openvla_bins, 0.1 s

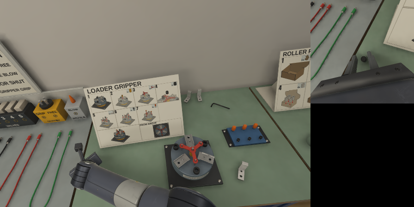R -304 261 693, -38 17 91, 72 -56 41, 32. Base. Camera 683, -10 -68 -72

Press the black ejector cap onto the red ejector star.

128 130 131 128 128 128 74 128 128 128
